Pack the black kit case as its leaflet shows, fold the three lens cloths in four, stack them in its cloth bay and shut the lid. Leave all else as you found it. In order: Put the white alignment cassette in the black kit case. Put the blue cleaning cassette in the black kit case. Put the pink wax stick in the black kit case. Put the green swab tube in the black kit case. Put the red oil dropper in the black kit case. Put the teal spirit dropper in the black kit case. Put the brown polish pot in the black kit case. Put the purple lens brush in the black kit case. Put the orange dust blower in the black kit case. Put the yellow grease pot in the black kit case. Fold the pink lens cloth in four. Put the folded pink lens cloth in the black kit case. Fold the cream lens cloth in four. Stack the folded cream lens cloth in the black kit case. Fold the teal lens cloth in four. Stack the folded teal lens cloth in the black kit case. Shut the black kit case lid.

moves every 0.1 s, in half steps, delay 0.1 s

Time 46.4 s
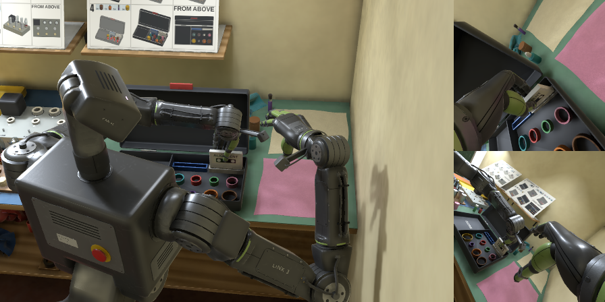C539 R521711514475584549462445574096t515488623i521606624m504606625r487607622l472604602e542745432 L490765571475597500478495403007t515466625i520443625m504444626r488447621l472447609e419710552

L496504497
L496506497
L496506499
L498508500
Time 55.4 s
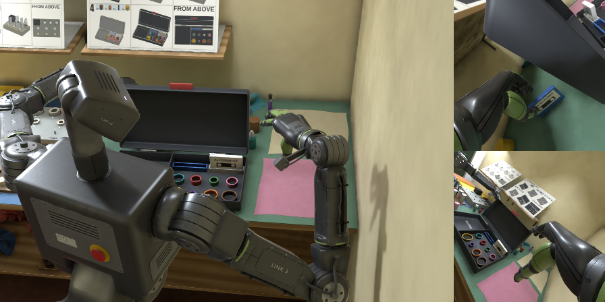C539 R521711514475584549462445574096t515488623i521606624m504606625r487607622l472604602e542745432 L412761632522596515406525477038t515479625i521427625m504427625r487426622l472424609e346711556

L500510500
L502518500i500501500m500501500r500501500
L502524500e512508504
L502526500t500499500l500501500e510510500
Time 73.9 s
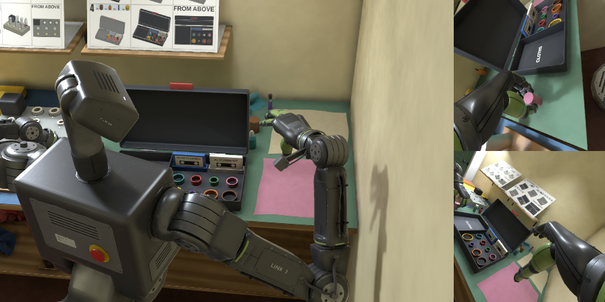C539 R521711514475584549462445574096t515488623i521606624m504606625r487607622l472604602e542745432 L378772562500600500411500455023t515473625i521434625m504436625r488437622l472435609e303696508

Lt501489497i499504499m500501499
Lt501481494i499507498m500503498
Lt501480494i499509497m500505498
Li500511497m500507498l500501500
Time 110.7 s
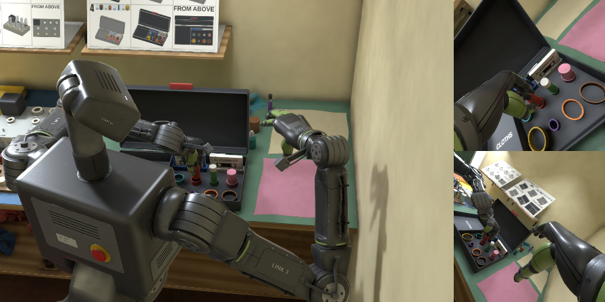C539 R521711514475584549462445574096t515488623i521606624m504606625r487607622l472604602e542745432 L466766559500600505467505406016t515471624i521438626m504442625r487446622l473443609e386716561

hold
hold
L496500499
L494502499503500496500
L494504499
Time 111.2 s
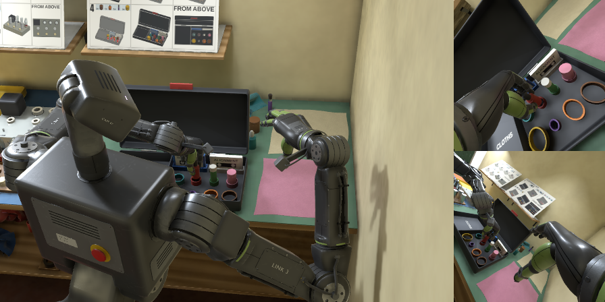C539 R521711514475584549462445574096t515488623i521606624m504606625r487607622l472604602e542745432 L465766560501600505467505406016t515471624i521438626m504442625r487446622l473443609e385716561

L496504499
L498504500
L498504500
L498506500
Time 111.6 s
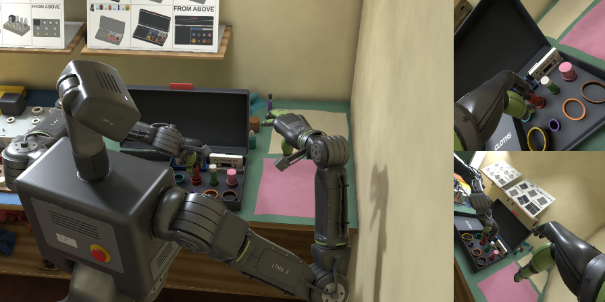C539 R521711514475584549462445574096t515488623i521606624m504606625r487607622l472604602e542745432 L465768560502600506467506406016t515471624i521438626m504442625r487446622l473443609e384717561

L498508500
L496508499
L496508499
L498508500
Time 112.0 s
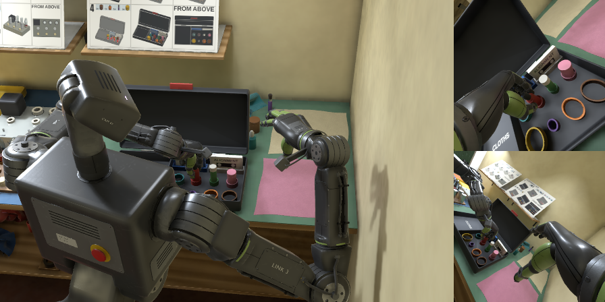C539 R521711514475584549462445574096t515488623i521606624m504606625r487607622l472604602e542745432 L465770560502600506467506406016t515471624i521438626m504442625r487446622l473443609e384718561

L498508500
L498508498t500488496i500511496
L498508498
L498506498
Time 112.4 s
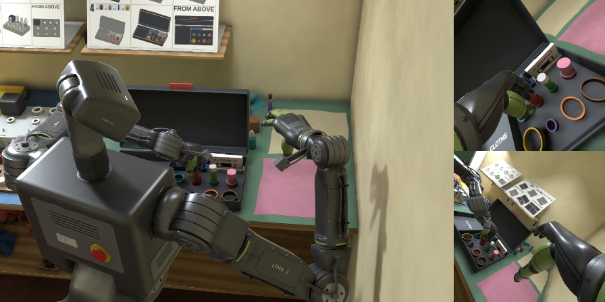C539 R521711514475584549462445574096t515488623i521606624m504606625r487607622l472604602e542745432 L465772560502600506467506406016t515471624i521438625m504442625r487446622l473443609e384719561

hold
hold
Lt501493499i499504499m500502499
Lt500501500i500501500m500501500
Lt500502500i500498500m500498500r500498500l500498500
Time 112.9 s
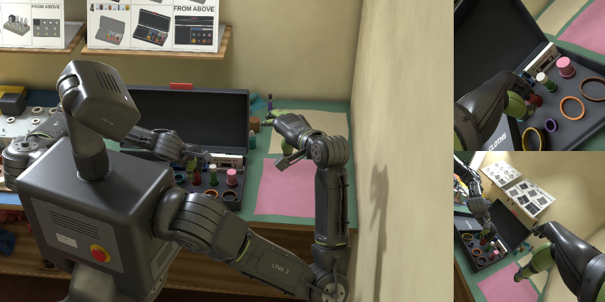C539 R521711514475584549462445574096t515488623i521606624m504606625r487607622l472604602e542745432 L465772560502600506467507406016t514472624i521439625m504442625r487446622l473443609e384720561

Lt500504500i500496500m500496500r500495500l500495500
Lt500509500i500490500m500487500r500489500l500489500
Lt501507500i500490500m500485500r500484500l500484500
Lt501503500i500494500m500490500
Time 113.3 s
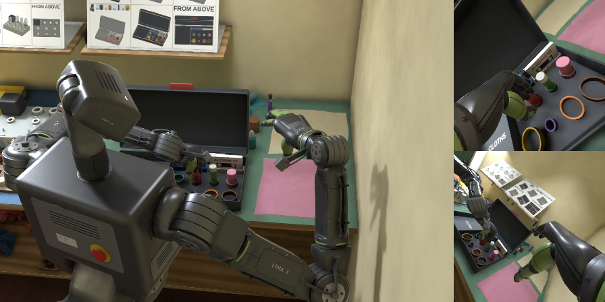C539 R521711514475584549462445574096t515488623i521606624m504606625r487607622l472604602e542745432 L465773560502600506467506406026t514476624i521434625m504437625r487441622l473438609e384720560

Lm500497500r500492500
hold
hold
hold
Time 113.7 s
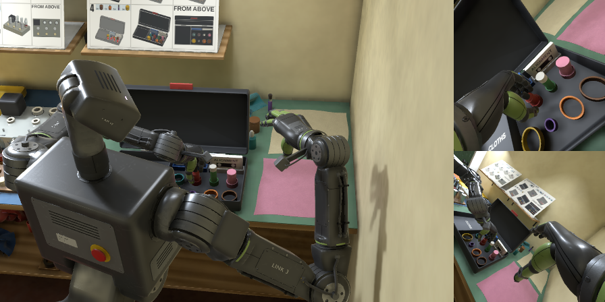C539 R521711514475584549462445574096t515488623i521606624m504606625r487607622l472604602e542745432 L465773560502600506467506406037t515479624i521428625m504427625r487428622l473426609e384720560

hold
R497500506498500500500i500499500m500499500r500499500 L496492499
R498506514496502501500i500499500m500499500r500497500l500498501 L496484499r500499500l500499500e499486504
R500512528493502503500t500507502i500496501m500497500 L498472500
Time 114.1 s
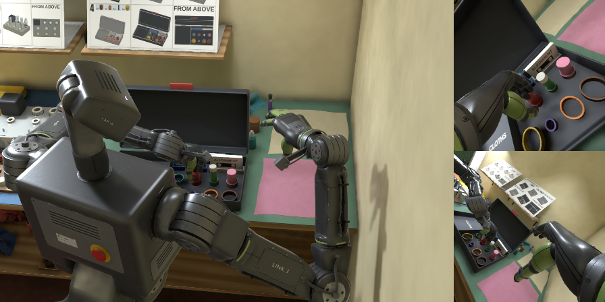C539 R521712515475584548462446575096t515488623i521605624m504606625r487606622l472604602e542745432 L465772560502600506467506406037t515479624i521428625m504428625r487428622l473426609e384720561

R502520541489504504500t500504501i500496501m500495500r500496500l500497501 L496460501t500501500i500499500m500499500r500498500l500498500
R504524553485504506500t500504501r500497500 L489452502500502500500r500499500
R505528559485504506500t500507501i500495501m500499500r500495500l500496502 L477450504500504500500t500502500i500498500m500498500r500498500l500498500
R504530563485506506500t500518503i500490502m500497501r500496500 L460452510500508500500
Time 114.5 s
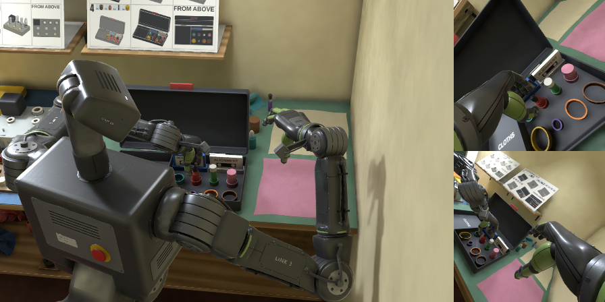C539 R522717525473587540465452581093t515493624i521601625m504601625r488601622l472601604e544743437 L464763560502600506466507406038t515480624i521427625m504427625r487426622l473424609e383715562

R502530563485506506500t500504500i500496500m500495500r500495500l500495503 L443456515500510500500t500503500i500497500m500497500r500497500l500497500e428468505
R502528561485506506500t500500499i500498499r500496500 L426462519498514500500e407468497
R502528561485506506500i500501499m500496500r500495500l501495502 L418466521498516500500t500503500i500497500m500497500r500497500l500497500e390470489
R504530561483506505500t500500499i500497500m500495500r500496500l501498501 L414466521498516500500
